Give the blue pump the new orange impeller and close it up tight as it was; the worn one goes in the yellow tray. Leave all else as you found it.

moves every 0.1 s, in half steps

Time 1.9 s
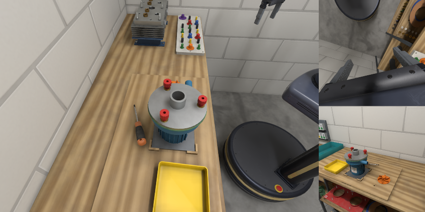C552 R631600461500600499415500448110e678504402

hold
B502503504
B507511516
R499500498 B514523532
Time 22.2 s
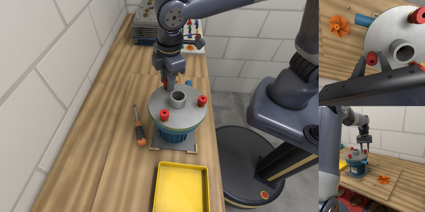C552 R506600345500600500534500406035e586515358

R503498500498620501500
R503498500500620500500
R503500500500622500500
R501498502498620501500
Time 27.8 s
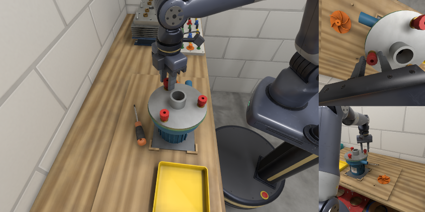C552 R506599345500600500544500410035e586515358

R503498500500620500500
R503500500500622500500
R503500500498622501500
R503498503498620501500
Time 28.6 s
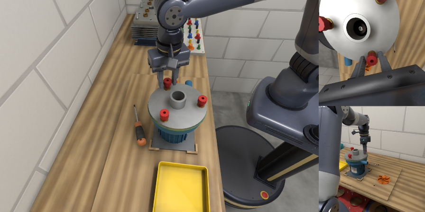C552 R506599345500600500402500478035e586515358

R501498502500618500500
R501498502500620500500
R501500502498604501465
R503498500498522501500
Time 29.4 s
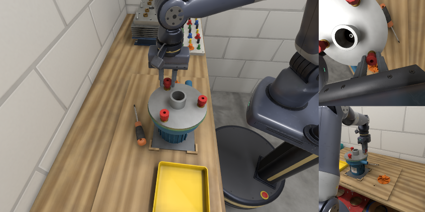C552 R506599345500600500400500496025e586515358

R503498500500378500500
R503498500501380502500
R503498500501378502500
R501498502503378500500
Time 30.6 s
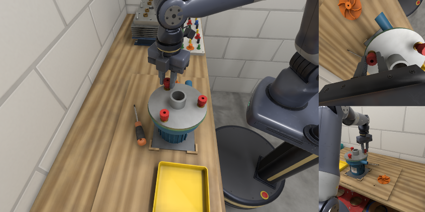C552 R506599345501600499592499461025e586515358

R501498502501380502500
R501498502501380502500
R501496502500378503500
R501496502500382503500
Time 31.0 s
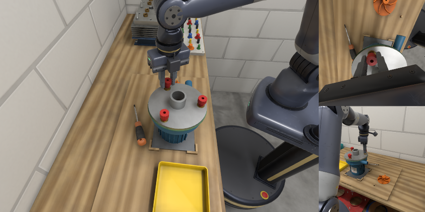C552 R506599345501600500588499548025e586515358

R501496502501380502500
R503496500501380502500
R503498500500388500500
R501498502500428500500
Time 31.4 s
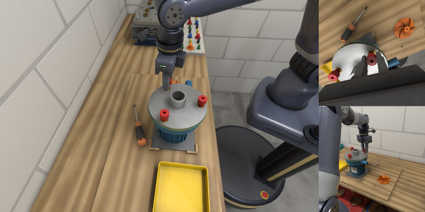C552 R506599345500600500519500598025e586514358

R501498502500476500500
hold
hold
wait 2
R504498502
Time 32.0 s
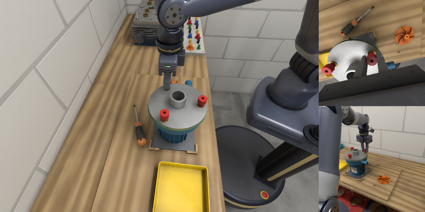C552 R506599345500600500509500600025e586515358

R505498503
hold
hold
R503478503500510500500
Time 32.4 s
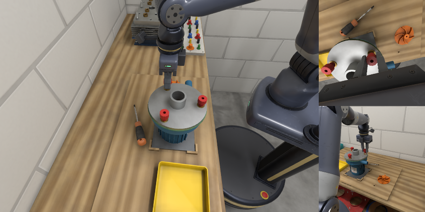C552 R506598345500600500510500600025e586514358

R501460507500524500500
R491458521500550500500
R480468538500576500500
R467482557500588500500
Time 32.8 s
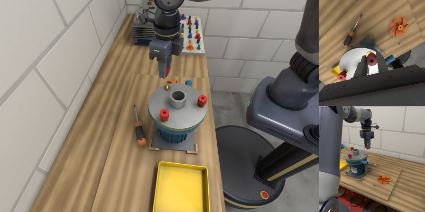C552 R503590351500600500551500586025e586514359

R461494569498592501500
R461504569498592501500
R463510562500592500500
R468522553500594500500
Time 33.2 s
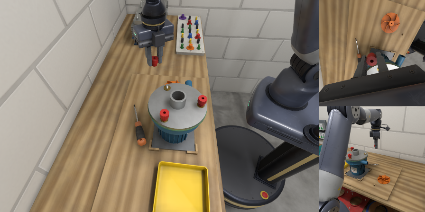C552 R494592365500600500594500534025e579519365

R478534542500594500500
R488548529500592500500
R493562519501592502500
R496574508501592502500
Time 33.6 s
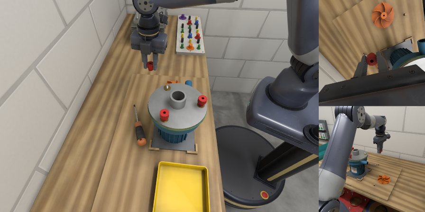C552 R491604370500600500594500467025e574523367

R501580502500592500500
R503582500498592501500
R503580500498592501500
R503582500498594501500
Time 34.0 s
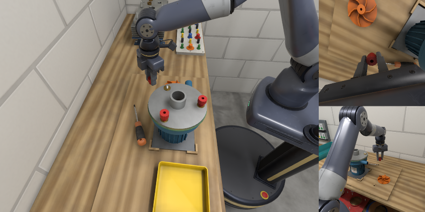C552 R491620370500600500559500419025e569528368

R501582502500592500500
R501580502500580500500
R503576500498564501500
R503560500498538501500
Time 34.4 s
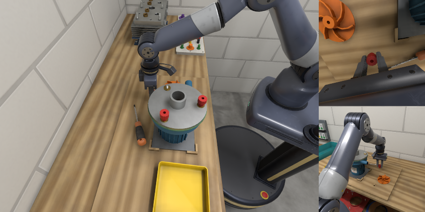C552 R491640370500600500499500400025e563535368

R503542500
R503522500
hold
R503498500
hold
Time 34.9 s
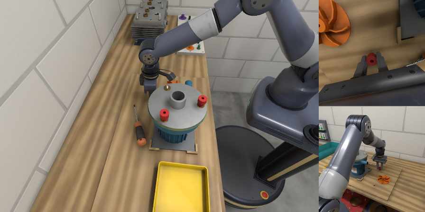C552 R491644370500600500497500400025e561537368

hold
R503502500
R501506502
R501508502
R503508500
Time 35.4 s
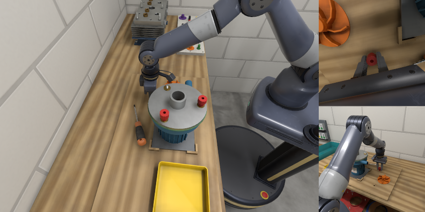C552 R491645370500600500497500400025e560538368

R503508500
R503498500
hold
hold
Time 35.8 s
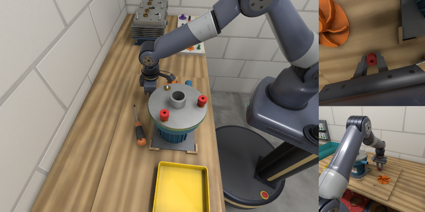C552 R491646370500600500497500400025e560538368

hold
hold
hold
R503498500500500500510
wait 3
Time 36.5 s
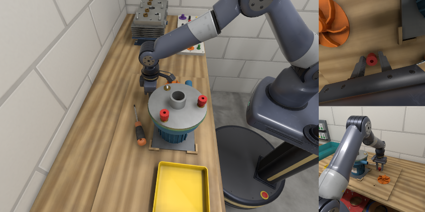C552 R491646370500600500497500400035e560538368

R501494502
R503474500
R503450500
R503424500
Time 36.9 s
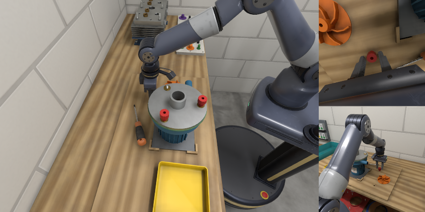C552 R491641370500600500497500400035e562536368

R503404500
R504396502500502500500
R504392502500510500500
R503392500500540500500
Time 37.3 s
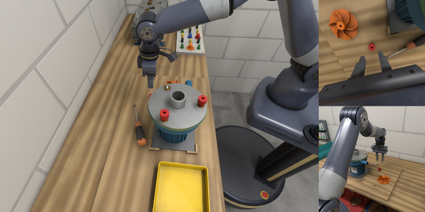C552 R491619370500600500494500400035e569528368

R503394500500572500500
R505400493500588500500
R507408484500592500500
R512426464500592500500
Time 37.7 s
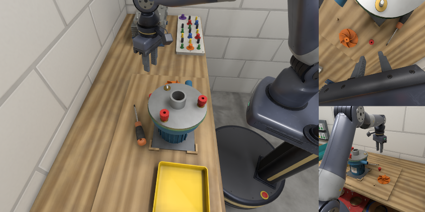C552 R491600369500600500446500416035e575523367

R516446445498594501500
R521470422498592501500
R524488407499590498500
R525496399499592498500
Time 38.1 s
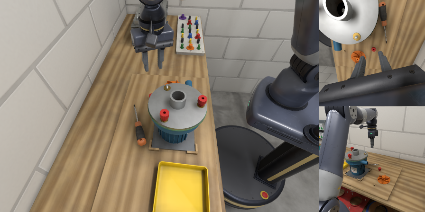C552 R495590353500600500403500477035e579520360

R525498396498592501500
R526498397498592501500
R526500397498592501500
R524500401498586501500
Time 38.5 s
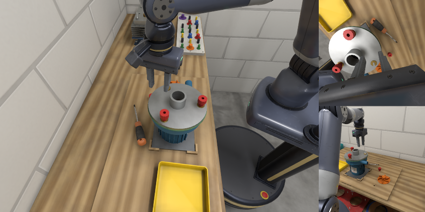C552 R500590330500600500410500543035e581519351

R524498410497580500500
R519498432499562498500
R513500453500544500500
R506498476498522501500
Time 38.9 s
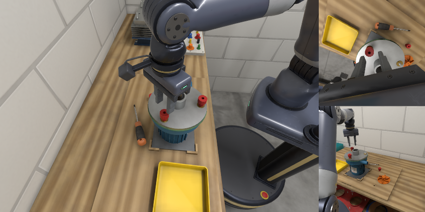C552 R503591315500600500437500577035e582520345

hold
hold
R501500502500500500500
hold
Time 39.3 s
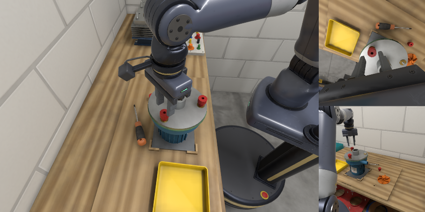C552 R503590313500600500442500581035e582520345

R503502500
R501520502
R501540502
R500548503
